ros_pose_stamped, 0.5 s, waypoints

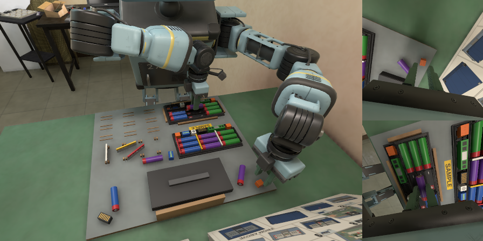R 315 79 56, 1 0 -100, 99 11 1, 17. L 646 209 60, 0 0 -100, 96 29 0, 26. Base. Camera 879 -70 546, -70 12 -71, 14 99 3
right_pose: {position: {x: 0.3151, y: 0.0788, z: 0.0563}, orientation: {x: 0.668, y: 0.744, z: 0.001, w: 0.003}}
right_gripper: {position: 0.0174}
left_pose: {position: {x: 0.6457, y: 0.2094, z: 0.0603}, orientation: {x: 0.597, y: 0.802, z: 0.001, w: 0.002}}
left_gripper: {position: 0.0263}
base: {forward: 0.0000, left: 0.0000, turn_left: 0.000}

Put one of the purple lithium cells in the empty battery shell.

right_pose: {position: {x: 0.3177, y: 0.0803, z: 0.0479}, orientation: {x: 0.669, y: 0.744, z: 0.001, w: 0.003}}
right_gripper: {position: 0.0154}
left_pose: {position: {x: 0.6456, y: 0.2117, z: 0.0458}, orientation: {x: 0.601, y: 0.800, z: 0.002, w: 0.001}}
base: {forward: -0.0001, left: -0.0002, turn_left: 0.000}
